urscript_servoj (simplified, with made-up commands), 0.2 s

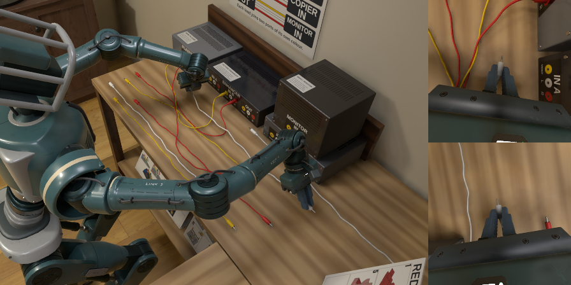R joints 106 49 -117 62 77 -86 101, 565 -518 63, 3 -49 -87, -100 -3 -1, 11. L joints 100 5 -114 54 -94 93 -57, 607 140 39, 14 48 -87, 97 -25 1, 11. Torso joints 256. Base. Camera -39 -844 993, 42 53 -73, 80 -60 2
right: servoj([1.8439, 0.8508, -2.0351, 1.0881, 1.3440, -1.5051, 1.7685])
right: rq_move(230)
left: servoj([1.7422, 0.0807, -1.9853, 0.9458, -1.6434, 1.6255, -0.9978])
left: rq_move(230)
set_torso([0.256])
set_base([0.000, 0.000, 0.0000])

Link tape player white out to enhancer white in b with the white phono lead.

right: servoj([1.9371, 0.8594, -2.0557, 1.2552, 1.3563, -1.5438, 1.7837])
right: rq_move(255)
left: servoj([1.8022, 0.1263, -1.9684, 1.0480, -1.6338, 1.6488, -1.0025])
left: rq_move(255)
set_base([0.000, 0.000, -0.0001])
